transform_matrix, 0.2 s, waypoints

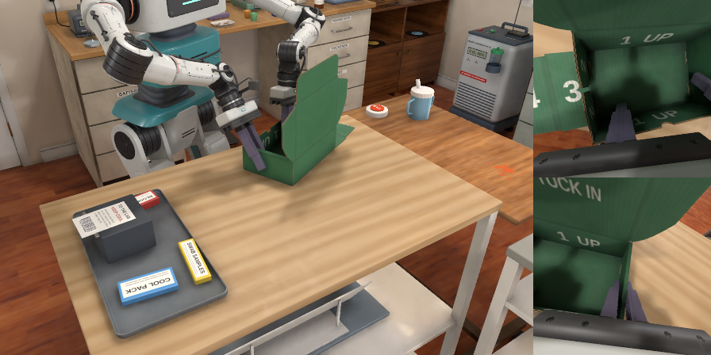R 470 -123 37, 59 -5 -81, 8 -99 12, 14. L 420 60 16, 9 -17 -98, 5 -98 17, 0. Base. Camera 1142 -991 695, -51 67 -54, 80 60 -1
right matrix: 0.807 0.076 0.585 0.470 0.130 -0.990 -0.051 -0.123 0.576 0.117 -0.809 0.037; gripper: 0.014
left matrix: 0.995 0.049 0.085 0.420 0.062 -0.984 -0.168 0.060 0.076 0.173 -0.982 0.016; gripper: 0.000
base: 0.000 0.000 0.000

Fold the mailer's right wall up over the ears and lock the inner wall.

right matrix: 0.812 0.072 0.579 0.470 0.147 -0.986 -0.084 -0.126 0.564 0.153 -0.811 0.035; gripper: 0.010
left matrix: 0.987 0.055 0.150 0.419 0.079 -0.984 -0.161 0.060 0.138 0.171 -0.976 0.010
